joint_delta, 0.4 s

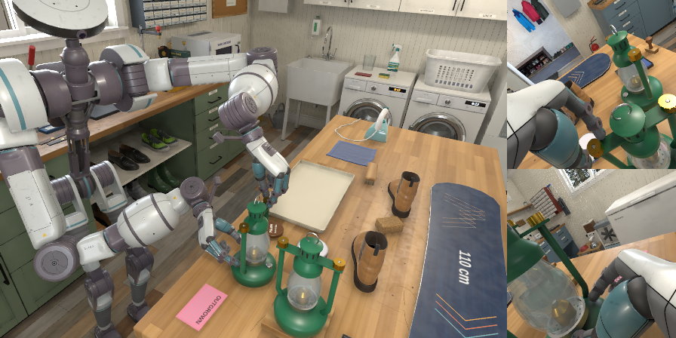R joints 47 8 -59 106 -37 -96 140, 697 99 54, 81 32 -49, 36 -93 0, 32, tips 28 22 153, 26 94 155, 9 54 91. L joints 120 50 -99 114 60 -78 80, 724 187 227, -1 1 -100, -98 -21 0, 0, tips 4 -43 153, 40 -72 155, 9 -55 87. Torso joints 508. Base. Camera 1193 -442 772, -56 66 -50, 75 66 4

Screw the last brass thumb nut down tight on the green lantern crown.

R498498504491513502500501t493500500i496500500m500500500 L500499501497500501498514t519509500i484491500m500500499 T499
